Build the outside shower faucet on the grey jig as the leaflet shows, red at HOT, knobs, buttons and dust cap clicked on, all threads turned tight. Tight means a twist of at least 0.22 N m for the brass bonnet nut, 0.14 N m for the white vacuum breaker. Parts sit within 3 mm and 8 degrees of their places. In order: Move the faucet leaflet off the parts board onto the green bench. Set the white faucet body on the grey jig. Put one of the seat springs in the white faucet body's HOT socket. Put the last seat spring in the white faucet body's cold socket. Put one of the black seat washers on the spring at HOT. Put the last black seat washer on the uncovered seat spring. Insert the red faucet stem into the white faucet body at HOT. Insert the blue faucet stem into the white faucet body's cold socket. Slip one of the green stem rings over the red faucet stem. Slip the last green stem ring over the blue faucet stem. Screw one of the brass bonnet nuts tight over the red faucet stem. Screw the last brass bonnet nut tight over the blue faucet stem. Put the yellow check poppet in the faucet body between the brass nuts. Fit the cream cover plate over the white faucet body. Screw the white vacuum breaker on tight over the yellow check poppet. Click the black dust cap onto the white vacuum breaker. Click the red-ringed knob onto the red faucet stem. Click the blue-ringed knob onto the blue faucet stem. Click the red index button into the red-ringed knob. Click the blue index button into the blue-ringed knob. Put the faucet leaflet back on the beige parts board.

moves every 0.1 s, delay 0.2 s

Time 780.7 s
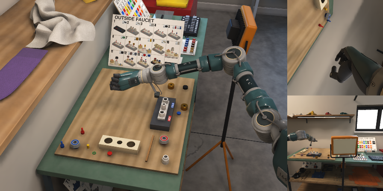C537 R461733583423517562440516422010t518529607i518564608m506544574r490540566l479539559e593698567

R472490456555467503500
R476495456556467504500
R479500458556468504500
R482504460556468503500e473519492
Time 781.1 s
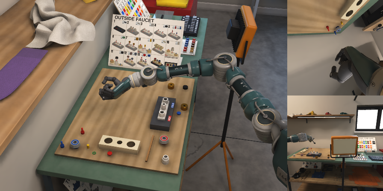C537 R449727564404479517473573437010t518529607i518564608m506544574r490540566l479539559e583704566

R486509464555469502500
R489512469554470502500
R492517475553471501500
R494519481551472499500
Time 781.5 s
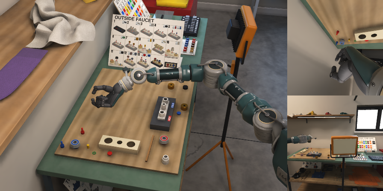C537 R442731547410484459483599497010t518529607i518564608m506544574r490540566l479539559e574710562

R495519488549473497500
R497518494547475496500
R499516500545477494500
R501513505543478493500
